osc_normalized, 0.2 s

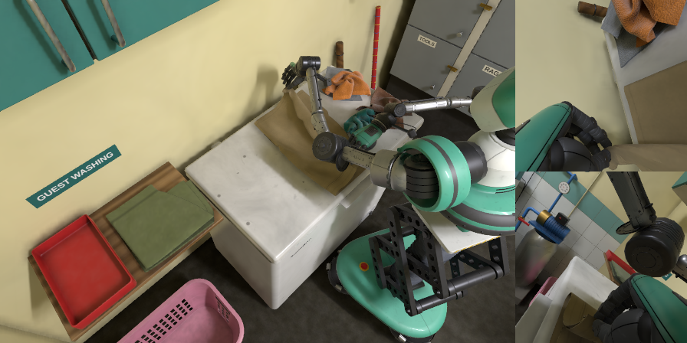R 291 231 930, -16 44 -88, -31 83 47, 0, tips 15 47 121, 17 59 126, 3 53 125, -12 48 122, -27 51 110. L 703 327 963, 18 49 -85, -80 58 16, 0, tips 16 -45 122, 22 -58 126, 4 -54 124, -12 -51 122, -28 -53 109. Base. Camera -284 743 1906, 55 -14 -83, -30 -95 -4

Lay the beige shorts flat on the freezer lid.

[0.014, -0.044, -0.056, 0.034, 0.013, 0.001, 1.00, 0.000, 0.000, 0.000, 0.000, 0.000, 0.000, 0.000, 0.000, 0.000, 0.000, 0.000, 0.000, 0.000, 0.000, 0.000, 0.041, -0.078, -0.095, 0.022, 0.014, 0.013, 1.00, 0.000, 0.000, 0.000, 0.000, 0.000, 0.000, 0.000, 0.000, 0.000, 0.000, 0.000, 0.000, 0.000, 0.000, 0.000, 0.000, 0.000, 0.000]
